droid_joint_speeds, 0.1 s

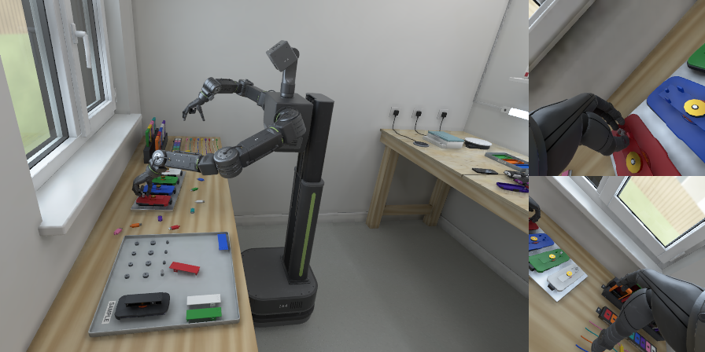R joints 102 73 -91 126 69 -75 56, 481 -267 1082, 0 -1 -100, 100 0 0, 81, tips 13 -11 103, 20 90 104, 5 89 105, -8 34 55, -18 33 50. L joints 64 27 -73 64 46 -51 36, 681 155 856, 0 0 -100, -99 13 0, 16, tips 13 -24 104, 20 -53 105, 5 -54 105, -8 -34 55, -18 -32 49. Torso joints 737. Base. Camera 416 1402 1525, -18 -89 -42, -98 17 8

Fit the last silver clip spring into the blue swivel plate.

[0.00, 0.00, 0.00, 0.00, 0.00, 0.00, 0.00, 0.01, 0.000, 0.000, 0.000, 0.000, 0.000, 0.000, 0.000, 0.000, 0.000, 0.000, 0.000, 0.000, 0.000, 0.000, 0.000, 0.07, 0.31, 0.09, 0.40, 0.01, -0.27, 0.16, 0.73, 0.000, 0.000, 0.000, 0.000, 0.000, 0.000, 0.000, 0.000, 0.000, 0.000, 0.000, 0.000, 0.000, 0.000, 0.000, 0.000, 0.000, 0.000, 0.00]
